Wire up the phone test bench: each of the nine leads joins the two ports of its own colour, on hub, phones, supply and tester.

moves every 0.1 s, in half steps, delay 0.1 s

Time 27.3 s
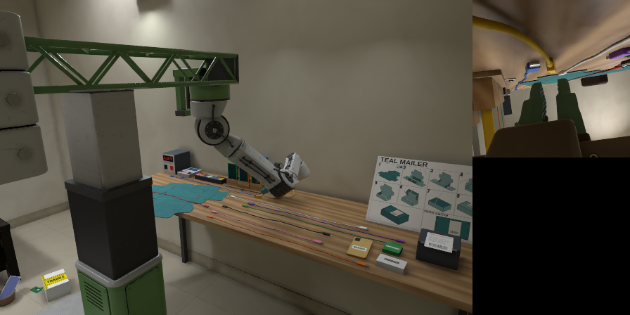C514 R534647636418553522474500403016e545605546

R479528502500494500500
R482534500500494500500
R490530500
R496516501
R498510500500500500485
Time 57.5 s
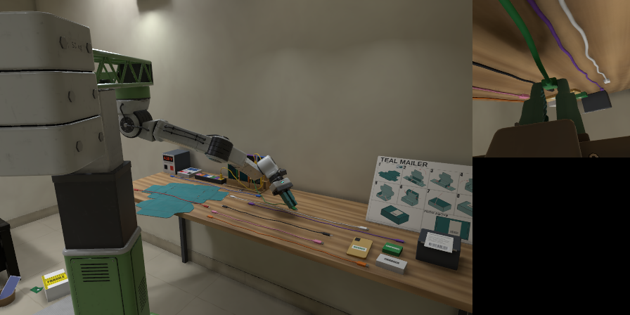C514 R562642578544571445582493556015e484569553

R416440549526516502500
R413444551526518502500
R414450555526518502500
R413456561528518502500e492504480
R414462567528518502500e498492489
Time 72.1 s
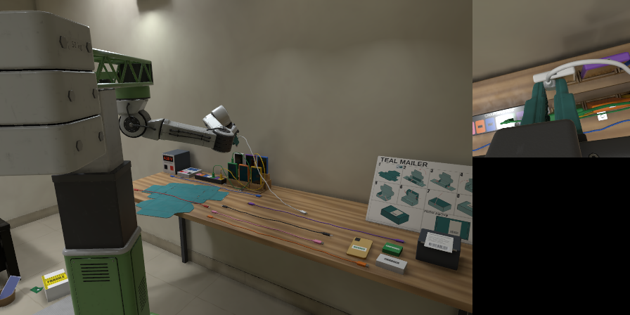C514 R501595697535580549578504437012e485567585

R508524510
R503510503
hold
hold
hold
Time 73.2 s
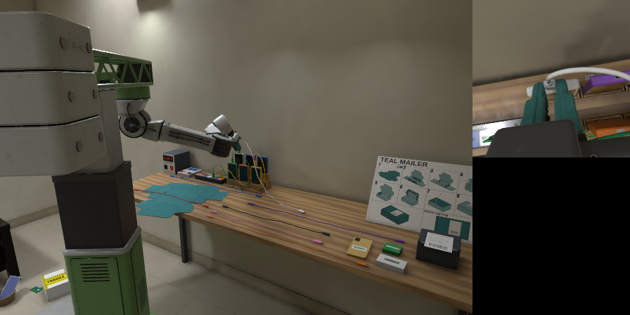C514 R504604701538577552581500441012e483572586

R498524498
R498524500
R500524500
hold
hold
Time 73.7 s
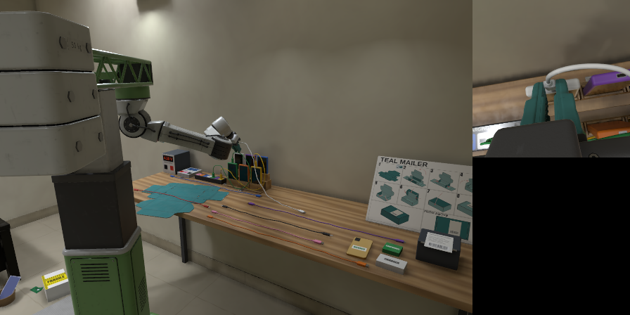C514 R504605701539575554581500441012e483575585

R498528498
R498530498
hold
hold
R498516498
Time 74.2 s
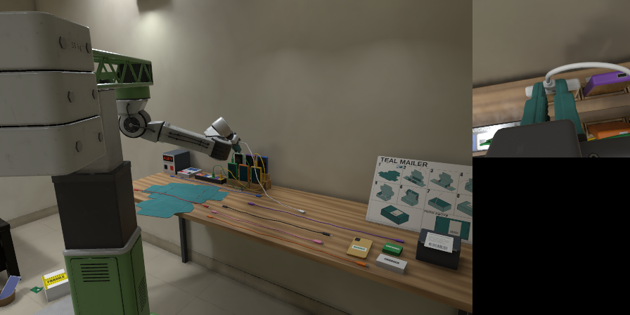C514 R504606701539574554581500441012e482575585

R498504498493500505510e505484507
R500502500495500503508
hold
hold
hold
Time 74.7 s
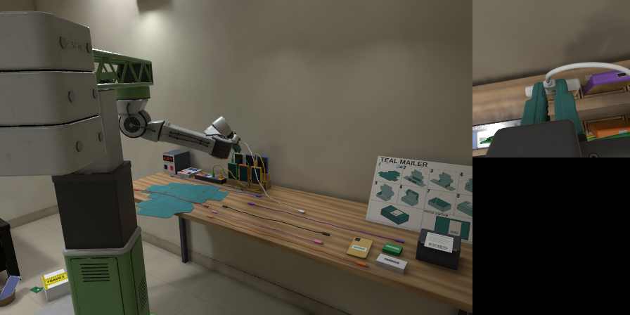C514 R504606701538576553581500441012e483574585

R500500500498500502500
hold
hold
hold
hold
R489478485
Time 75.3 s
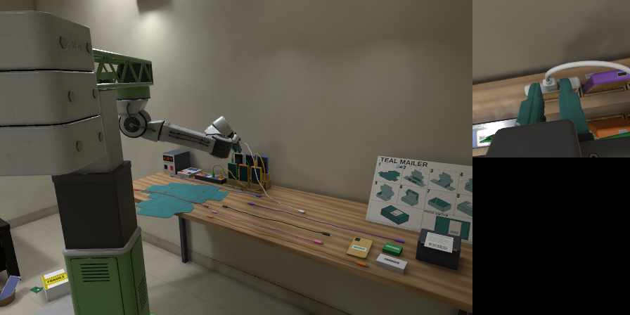C514 R504606701538577552581500441020e483573586

R478456469496498499500
R468438452486492499500e520448476
R464434439475486501500
R471448420469482499500
R486472405465480501500
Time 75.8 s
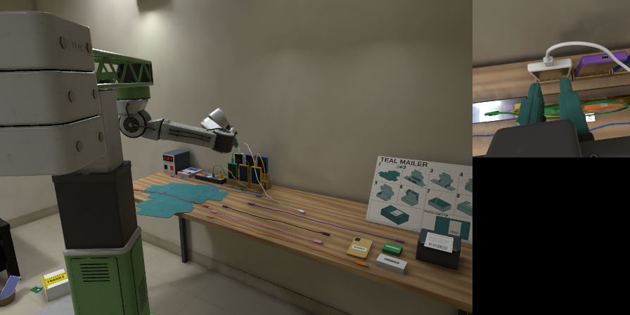C514 R498595691535581547584494446020e486564581

R499500391465478501500e510454435
R507514385465480501500e506460428
R512520380465480501500e500470424
R512522380465480501500e496474425
R514522380465480501500e492476423
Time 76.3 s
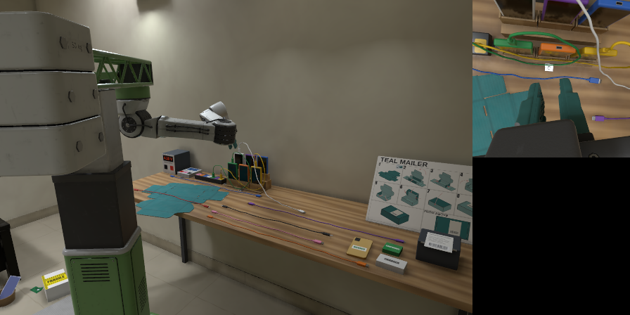C514 R497594663529592526592480466020e489553564

R516522381465480501500e490472426
R521524384465480501500e488470434
R528524390465480501503e486476442
R537528398465480501500e488480454
R545530406466480499500e491478467
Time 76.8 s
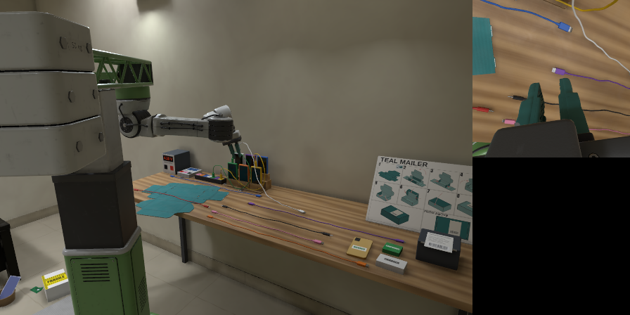C514 R503600633527596502596473491020e486547545

R558534414466480499500e495478478
R566534422467480499500
R577540431467480499500
R583542440466480499500
R589542448466480499500
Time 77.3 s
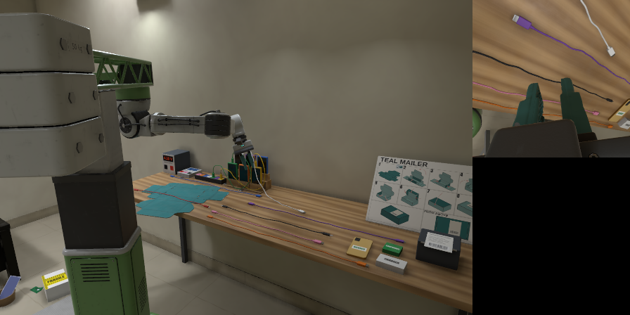C514 R519609610529593478595474518023e484543540

R595544451467480499500e513500536
R596544454467480499500e513504544
R596544454468480497500e512512546
R595546457468480497500
R594550461469480499500
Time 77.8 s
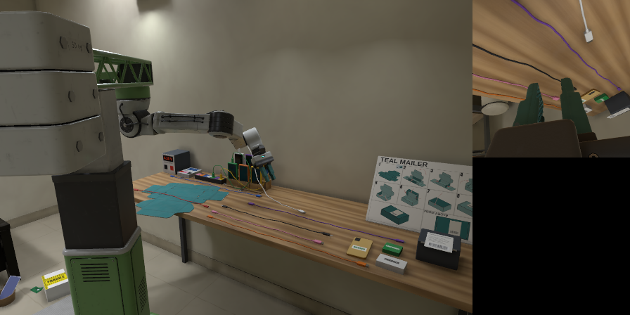C514 R544621597536583457589483541023e487544549

R590560471470482497500
R584568480472482498500
R575576496476484499500
R562578505480486498500e485594585
R545566510486490497500e480586573
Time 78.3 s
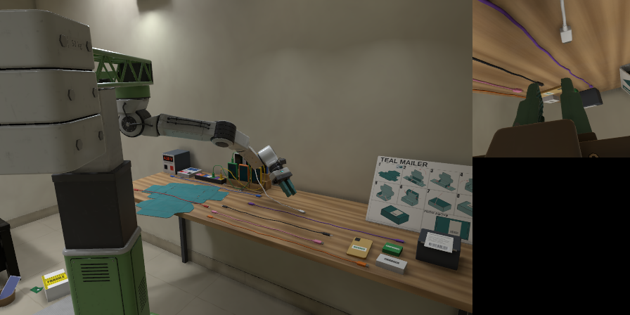C514 R567637590544569443582496558023e488558568

R529548508492492498500e480566555
R515522507496496499500
hold
R499502504
hold
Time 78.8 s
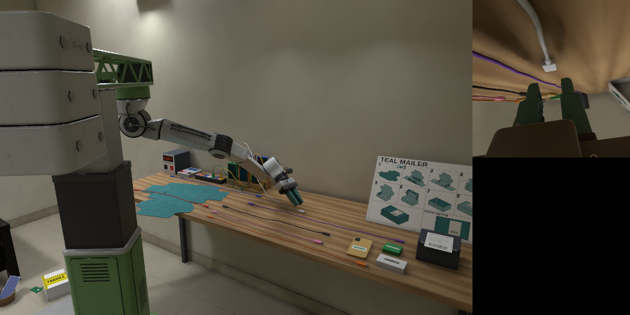C514 R574647591547564440578501562023e484572581

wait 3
R500500502
hold
hold
R500500500
hold
R503508495500500500506
R511522486500502500500
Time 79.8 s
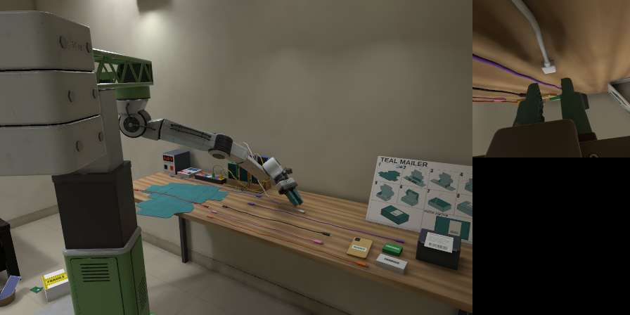C514 R574648592547565440578500562023e484572581

R512530482
R509532488500502498500
R506522493e476540534
R500510500500500500500e488524518
Re497508503
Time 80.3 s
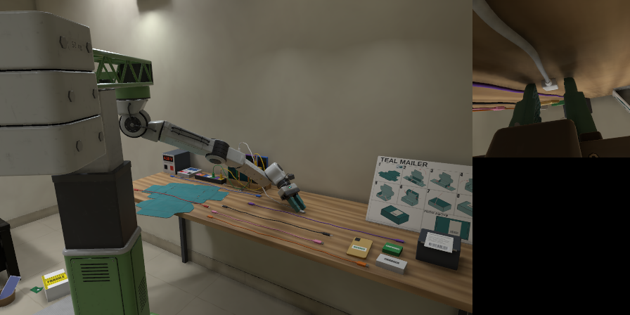C514 R576654589547564439579500561029e479581589

hold
R498502498500500500471
hold
hold
hold
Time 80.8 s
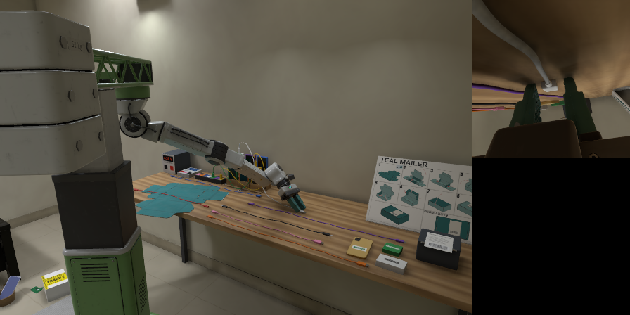C514 R576654589547564439579500561028e479582589

hold
hold
hold
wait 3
R494482501502502500500
R485458503504502499500
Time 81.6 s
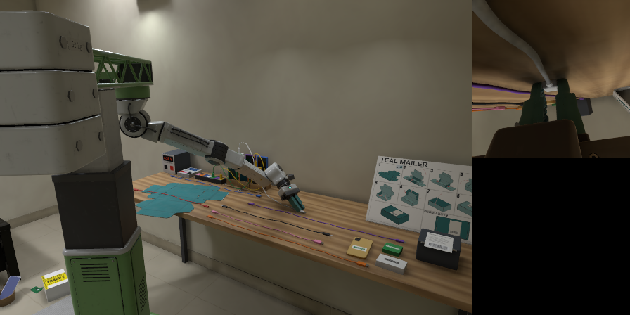C514 R576654588547564439579500561015e479582589

R466446505510506500500
R447454509514508501500
R434456510518510500500
R419452513520514500500
R406446516524516501500
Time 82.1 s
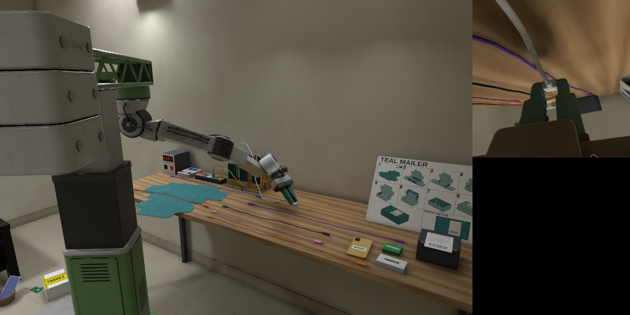C514 R566644591544570444582494557015e485571566

R402444519526518502500
R401444521526518502500e489488430
R399448531526518502500e486498444
R399452539527518500500e491492459
R401458548529518500500e500466471
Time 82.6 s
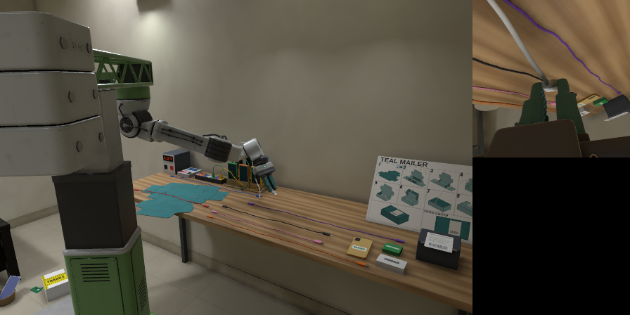C514 R541630597536582456589483541015e483568546

R404464555528518502500e510442484
R404472563528516502500e513442499
R404478571528516502500e512452509
R409482578528518502500e512470521
R413486581526518502500e510498531
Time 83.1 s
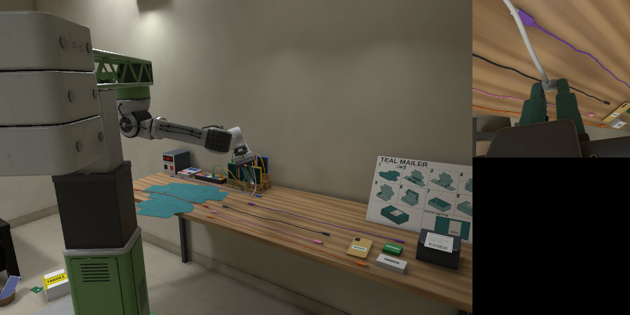C514 R516622612531591473594474522015e484557543

R414488583526516502500e506520536
R416490584526514502500e504532538
R418490584526516502500e503536542
R418490584526516502500e502538548
R420488585527516500500e503528554
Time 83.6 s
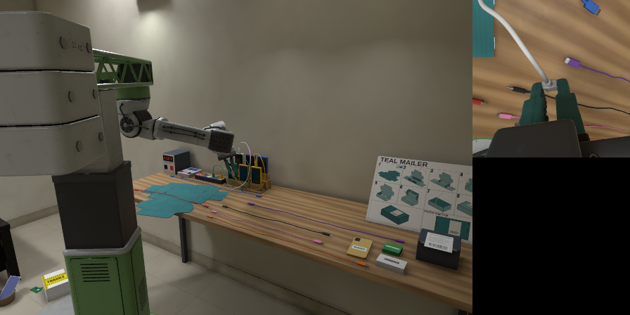C514 R493618634527596492596473501015e486562553

R420488585527514500500e508500559
R420488585527514500500e506500565
R420490585526516502500e501514570
R420490585528516502500e492532574
R423490588529516500500e487536577
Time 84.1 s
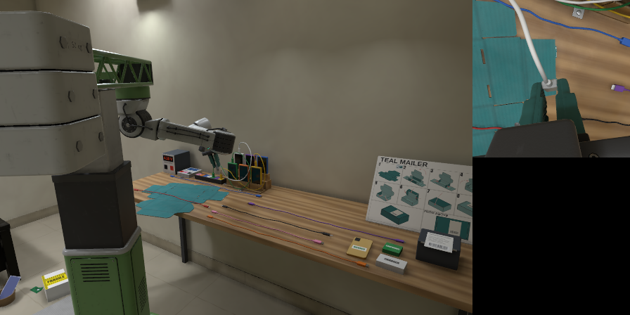C514 R472616656527596511595475480015e487565570

R432494594529516500500e480540582
R445502601529516500500e476536583
R460510606529516500500e473534578
R474518611529516500500e470534573
R488524612529516500500e467534565
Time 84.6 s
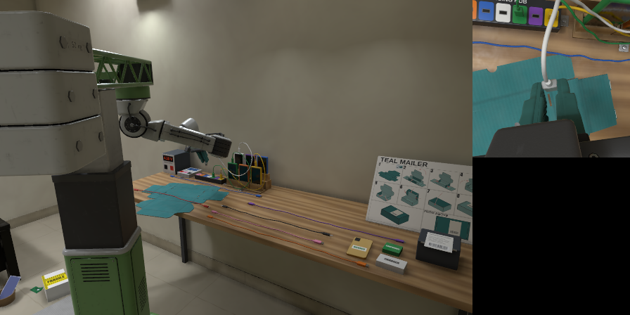C514 R455615682530590530590483461015e481575592

R500530611529516500500e459546556
R508542602527514500500e455554545
R511554588525514499500e457550536
R513568564521512498500e465546519
R514578540517508498500e469546503
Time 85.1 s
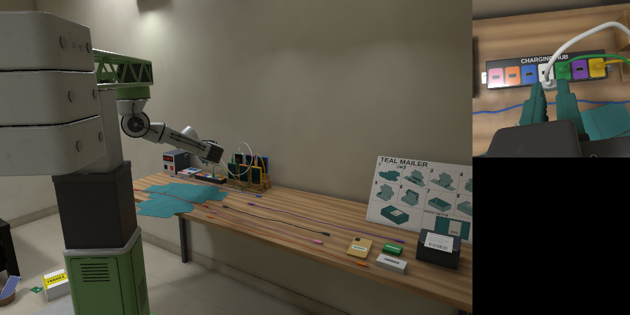C514 R454625709535582546584495445015e471586606

R512570521513504499500e477538495
R510550510506504499500
R507526504504502499500
hold
R502502498500500500500
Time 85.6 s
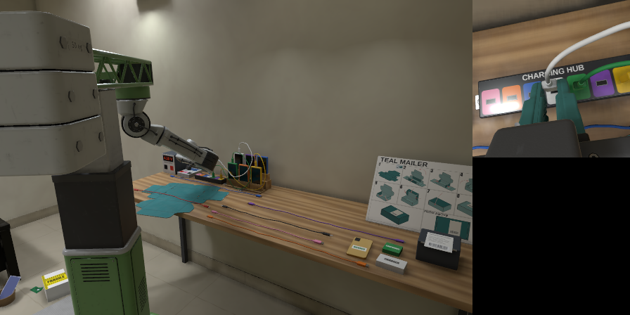C514 R456640716538577552581500441015e465594607

R502500498
R502500498
R503508497
R501518496
R501522496
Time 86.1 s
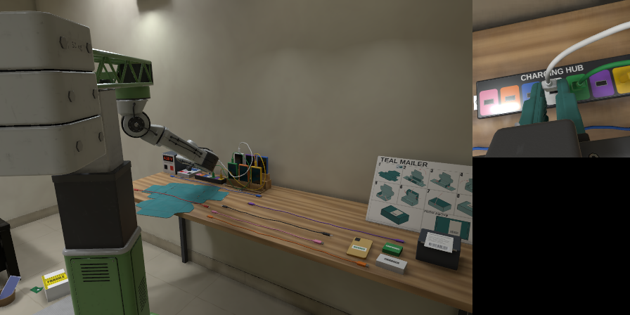C514 R456641716538577552581500441015e465595606

R500520498
R498518498
R498524498
R498530498
R498536498
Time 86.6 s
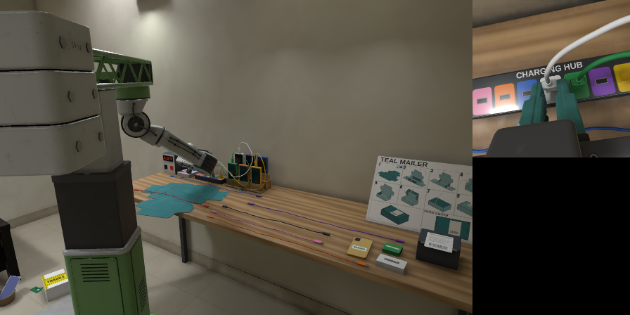C514 R456644715539575554581500441015e463597605

R499538496
hold
hold
hold
R498522498e502492509
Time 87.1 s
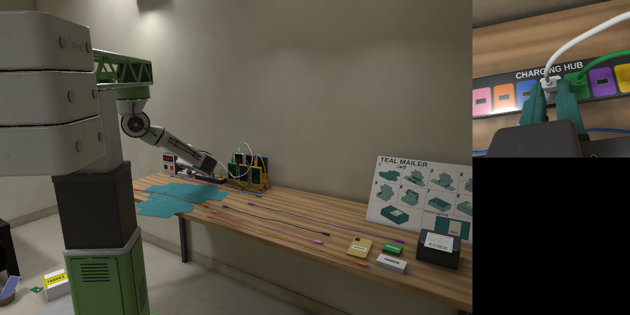C514 R457644715540574555581500441015e463598604

R498512498
R500500498
R500490498
R500480500
R498476502
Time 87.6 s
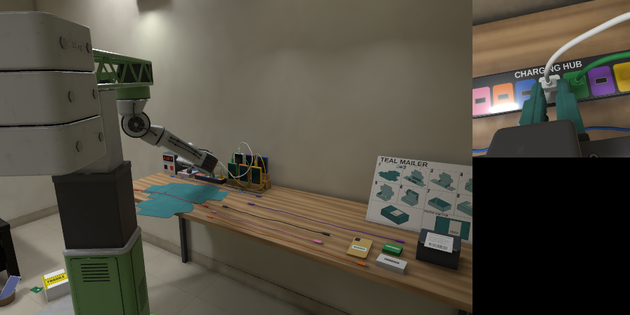C514 R457644715538576552581500441015e464596605

R498484500
hold
hold
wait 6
R498508500
R498518502
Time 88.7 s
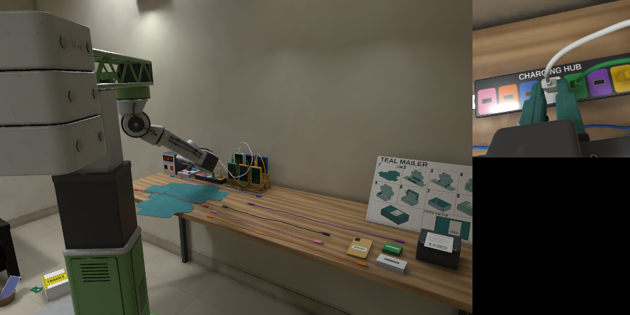C514 R456641715538577552581500441015e465595605

R498520502
R500516500e500502502
R500512500
R500512500
hold
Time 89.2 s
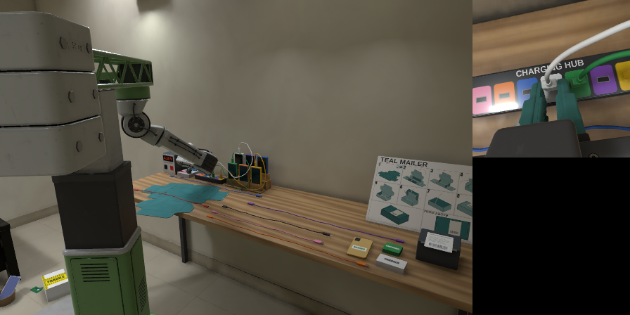C514 R456645715538577552581500441015e464596606

hold
hold
R500512498
R500518498
R498520498
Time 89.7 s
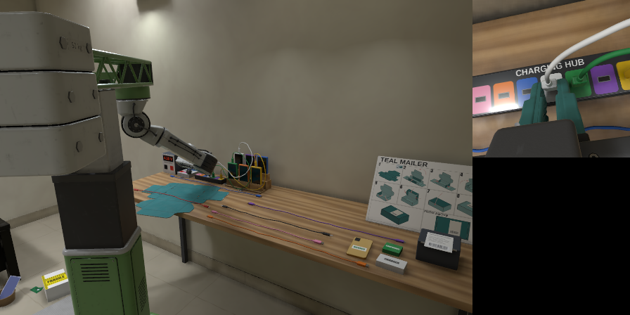C514 R456645715538576553581500441015e464597605

R499524496
hold
hold
hold
R498508498
R498504498495500503510
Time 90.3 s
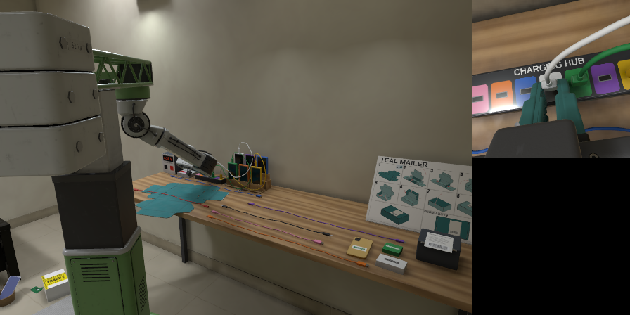C514 R456647715539575553581500441015e463598604

R498502498495500503508
hold
hold
hold
R500498500500500500500
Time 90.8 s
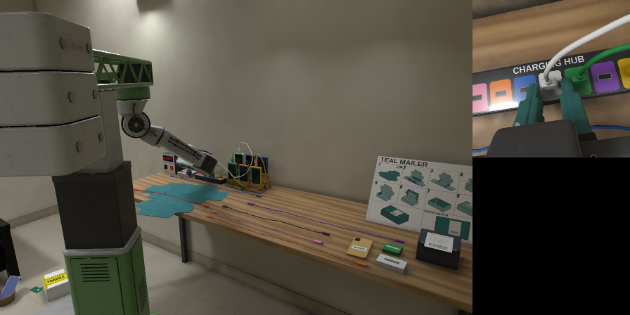C514 R456647715538577552581500441023e463598605

hold
hold
R489480485500502502500
R480460471499504506500e511494486
R472446461499512514500e511492486
R469442456497520524500
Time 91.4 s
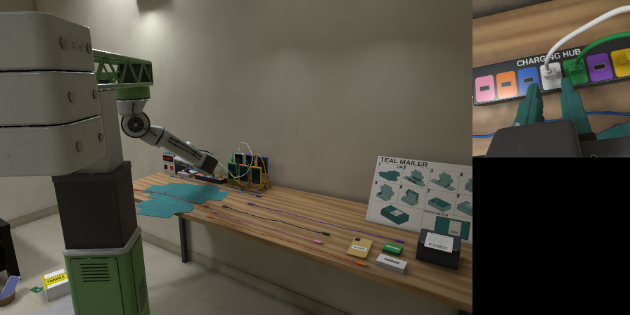C514 R453641711536578551580502439023e464598603

R467442456496522530500
R466446458494524529500
R462452461494524529500
R455456463495524532500e490508506
R450464468495524532500e488510510
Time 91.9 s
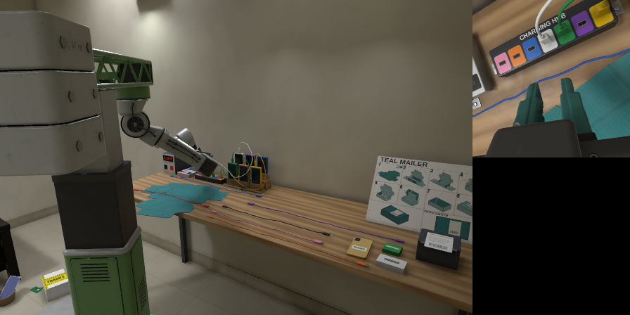C514 R443627700524588541563518424023e464599601

R442474473495524532500e479516514
R435484478495524532500e472522516
R431488481496524530500e480512516
R426496484496524530500e494496517
R424500490496524530500e503490515
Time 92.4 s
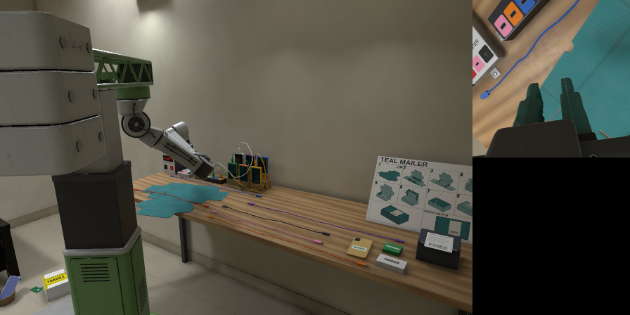C514 R427622693507594534537529412023e459603604

R427504496495524532500e490502518
R431504505495522532497e471518518
R439506517495522532500e463522519
R445508527496524530500e465520519
R453510535496524530500
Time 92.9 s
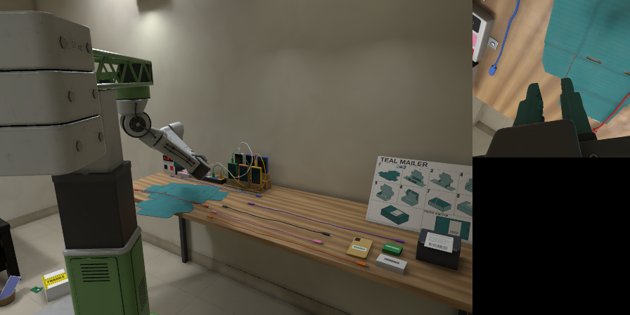C514 R409623695487595530509531405023e454604609

R461510545497524530500
R469510557497524530500
R473512566497524530500
R478514571497522530500e479496530
R482516572497522530500e481492531
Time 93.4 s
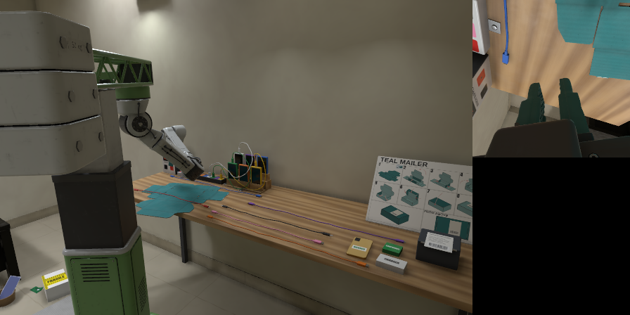C514 R399626709468590531479525405020e446607616

R484518574497524530500e479494530
R484524574497524530500e475496529
R488536575497524530500e471496528
R491546576497524530500e469496528
R494560572498522528500e469496528
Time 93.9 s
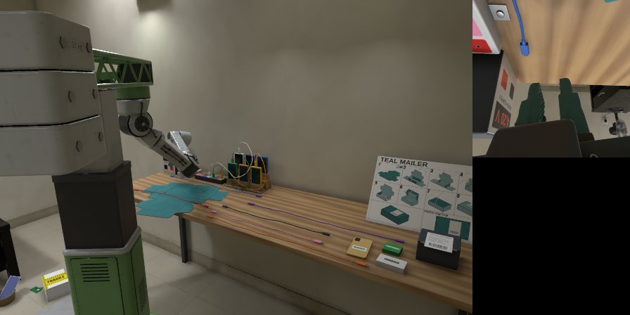C514 R395634728451580536454512412020e440605624

R498566565499520524500
R501558549498516518500
R503542533499512512500
R502520517501506506500
hold
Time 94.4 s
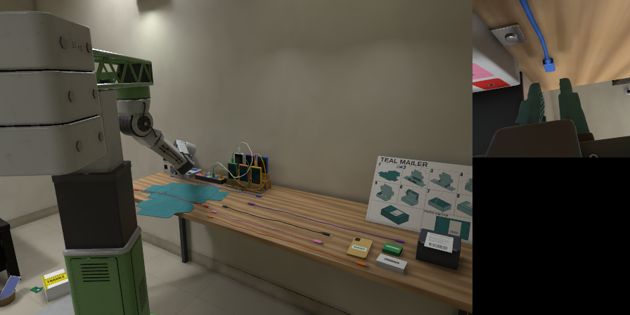C514 R394648742443571542441500420020e432604631

R502498500
hold
R500502502
R491516504500502500500
R484528507500504500500
R485532505
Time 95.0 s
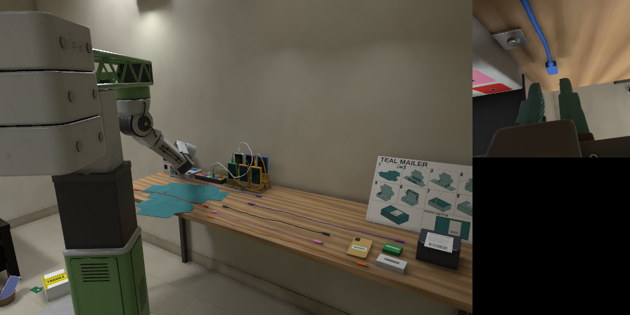C514 R394649743443571542440500420020e431604632

R493528505
R496516501
hold
hold
R500502498500500500480
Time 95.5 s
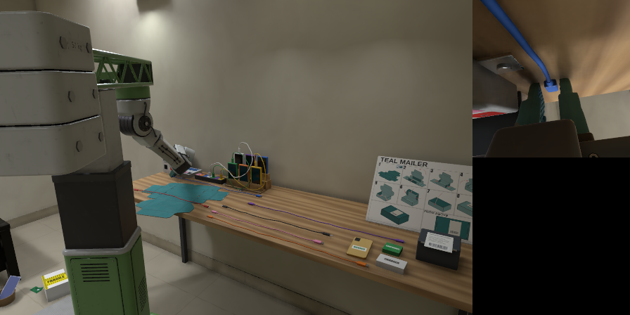C514 R392655743444571543439500421019e428604633

hold
hold
hold
hold
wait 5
R501478494500500498500
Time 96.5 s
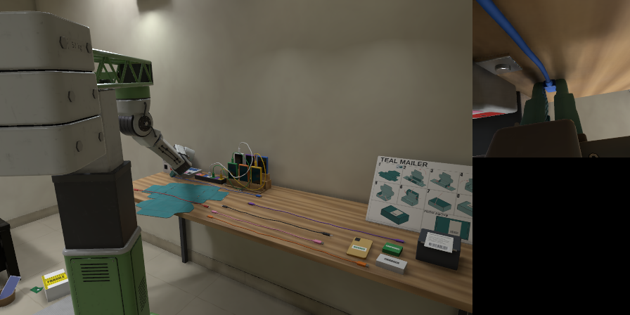C514 R392655743444571543439500421012e428604633

R503454484501498494500e522504484
R509438457503490486500e534512467
R516440428502484480500e537522451
R517442412501482476500e535526444
R518442408502480474500e532520448
